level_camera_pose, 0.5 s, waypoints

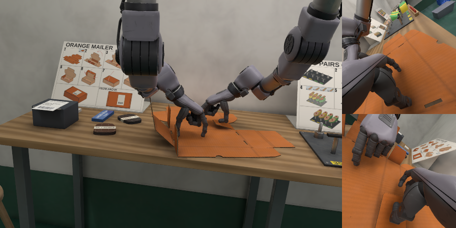R 183 354 1087, -8 100 1, -97 -8 24, 27, tips 17 18 107, 24 76 110, 5 43 74, -11 40 66, -27 38 59. L 90 355 954, 1 100 -1, -98 1 -19, 50, tips 17 -1 124, 24 -88 125, 5 -44 68, -11 -41 61, -27 -39 55. Base. Camera 371, 2 29 96, 100 -6 0
R546589522492600501403492524027t500500500i500500500m500500500r500500500l500500500 L522589489501600499402501481050t500500500i500500500m500500500r500500500l500500500 B500500500

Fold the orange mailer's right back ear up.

R545590522492600502403492524029t499498501 L522592488500600500402500481046t498497500i500501501m500500502r500500502l500501501
